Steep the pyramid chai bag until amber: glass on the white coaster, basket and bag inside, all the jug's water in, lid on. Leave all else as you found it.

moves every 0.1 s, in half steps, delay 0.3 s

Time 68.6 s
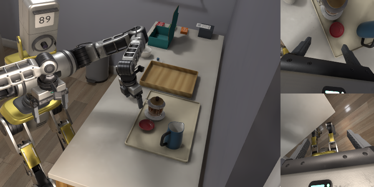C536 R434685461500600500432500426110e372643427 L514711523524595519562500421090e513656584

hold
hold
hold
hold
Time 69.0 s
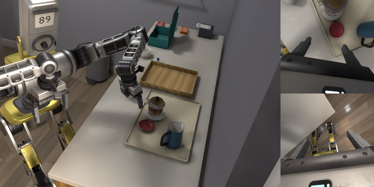C536 R434685461500600500432500426110e372643427 L514711523524595519562500421090e513656584

hold
hold
hold
hold
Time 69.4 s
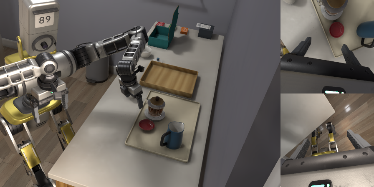C536 R434685461500600500432500426110e372643427 L514711523524595519562500421090e513656584

hold
hold
hold
hold
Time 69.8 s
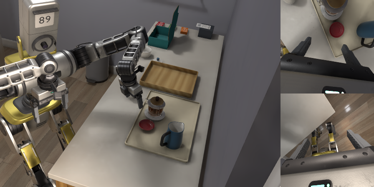C536 R434685461500600500432500426110e372643427 L514711523524595519562500421090e513656584

hold
hold
hold
hold
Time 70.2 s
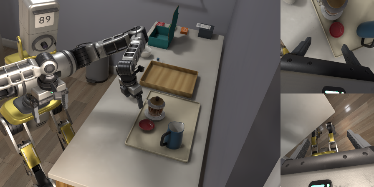C536 R434685461500600500432500426110e372643427 L514711523524595519562500421090e513656584

hold
hold
hold
hold
